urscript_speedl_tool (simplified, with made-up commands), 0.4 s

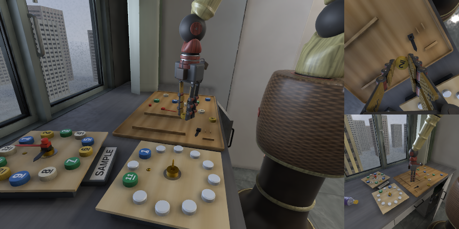R 63 240 594, 1 100 1, 73 1 -69, 31. Base. Camera 334, 2 39 92, 100 -5 0

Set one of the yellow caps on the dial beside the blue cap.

speedl(in_tool([-0.184, 0.072, -0.014, 0.00, -0.01, 0.70]), a=5)
rq_move(200)
set_base([0.000, 0.000, 0.000])
